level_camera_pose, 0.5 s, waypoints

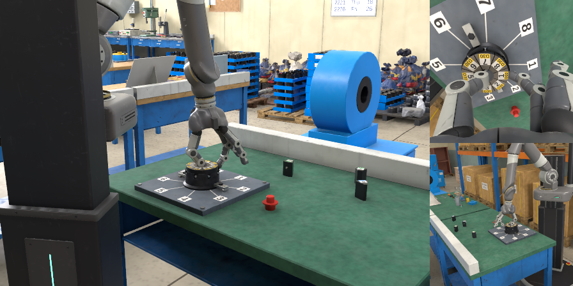R -12 432 1361, 9 100 4, 91 -10 40, 27, tips 0 -27 176, 30 106 171, 0 23 177, -30 94 176. Base. Camera 512, 0 26 96, 100 1 0
R497608590509600504591490540027t500500500i500500500m500500500r500500500 B500500500

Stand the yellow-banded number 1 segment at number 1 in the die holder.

R497608590509599505591490540031t500498500i500499501m500502500
